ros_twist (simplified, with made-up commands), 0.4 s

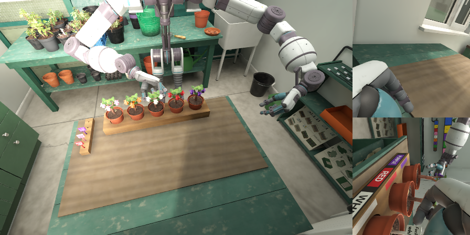R 605 -84 136, 81 14 -57, -15 99 4, 23, tips 24 28 133, 25 88 135, 9 55 86. L 689 486 110, -26 -71 -65, -94 34 0, 21, tips 21 -29 154, 22 -87 155, 9 -54 93. Base. Camera 1236 -17 733, -64 4 -76, 8 100 -1

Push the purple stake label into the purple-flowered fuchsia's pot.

right_twist: {linear: {x: -0.075, y: -0.013, z: 0.057}, angular: {x: 0.00, y: 0.00, z: 0.00}}
right_gripper: {position: 0.022}
right_thumb: {thumb_x: 0.000, thumb_y: 0.000, thumb_z: 0.000}
right_index: {index_x: 0.000, index_y: 0.000, index_z: 0.000}
right_middle: {middle_x: 0.000, middle_y: -0.002, middle_z: 0.009}
left_twist: {linear: {x: 0.000, y: 0.000, z: 0.000}, angular: {x: 0.00, y: 0.00, z: 0.00}}
left_gripper: {position: 0.021}
left_thumb: {thumb_x: 0.000, thumb_y: 0.000, thumb_z: 0.000}
left_index: {index_x: 0.000, index_y: 0.000, index_z: 0.000}
left_middle: {middle_x: 0.000, middle_y: 0.000, middle_z: 0.000}
cmd_vel: {linear: {x: 0.000, y: 0.000}, angular: {z: 0.000}}
